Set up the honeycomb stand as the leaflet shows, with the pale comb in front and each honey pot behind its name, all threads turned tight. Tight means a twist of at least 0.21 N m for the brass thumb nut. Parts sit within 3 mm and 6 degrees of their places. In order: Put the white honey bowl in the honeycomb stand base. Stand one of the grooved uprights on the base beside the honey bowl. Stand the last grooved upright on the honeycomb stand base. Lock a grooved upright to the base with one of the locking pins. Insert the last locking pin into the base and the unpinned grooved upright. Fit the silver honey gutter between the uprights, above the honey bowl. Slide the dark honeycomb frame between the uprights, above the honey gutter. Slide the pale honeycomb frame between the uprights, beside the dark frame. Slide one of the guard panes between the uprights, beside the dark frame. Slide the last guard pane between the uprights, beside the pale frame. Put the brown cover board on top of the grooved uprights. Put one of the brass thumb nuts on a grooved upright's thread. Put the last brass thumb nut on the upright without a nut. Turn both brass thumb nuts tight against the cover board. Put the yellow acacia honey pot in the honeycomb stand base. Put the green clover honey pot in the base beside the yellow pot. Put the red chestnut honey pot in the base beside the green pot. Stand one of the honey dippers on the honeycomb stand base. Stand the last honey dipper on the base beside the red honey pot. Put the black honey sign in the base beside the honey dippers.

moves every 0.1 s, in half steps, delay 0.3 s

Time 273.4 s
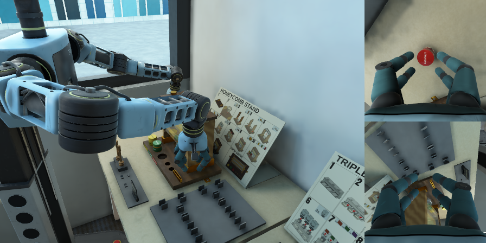C529 R507625409499598518400500496027t518478631i519522631m481522631r481478632e461550341 L485662584489597521596516479043t519530631i519471631m481470631r481529631e421587549

L496506500t500498499i500504499m500503499r500496499
Lt500496498i500509497m500509497r500490496
Lt500491496i500518493m500518493r500481492
Lt500487495i500522490m500522491r500476490
hold
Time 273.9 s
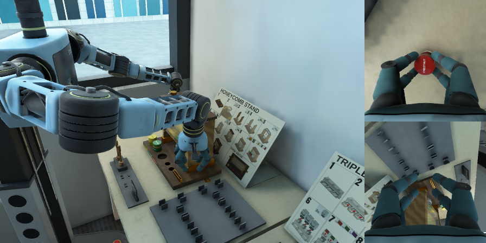C529 R507625409499598518400500496027t518478631i519522631m481522631r481478632e461550341 L484668585490597522596515478024t519520631i519479631m481479631r481521631e422588548

Li500520491
Li500519492
hold
hold
L496476498
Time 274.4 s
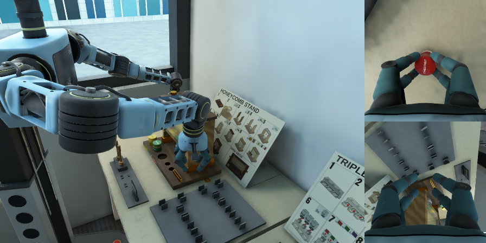C529 R507625409499598518400500496027t518478631i519522631m481522631r481478632e461550341 L484668585490597522596515478018t520516629i519483630m481482630r481520630e422588548

L494450494
L484420484e456486538
L470406468e442482544
L454408446
L438424422
L423450396
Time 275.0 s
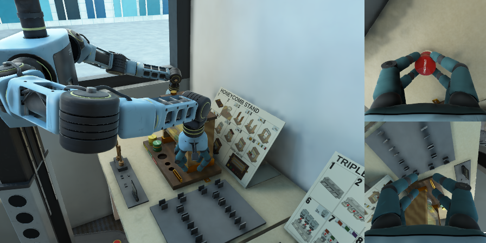C529 R507625409499598518400500496027t518478631i519522631m481522631r481478632e461550341 L483660583490597522596515478017t520516629i519483630m481482630r481520630e418587551

L413472377
L411490365
L413500359498502504500
L419504353498518504500
L425504350498538504500
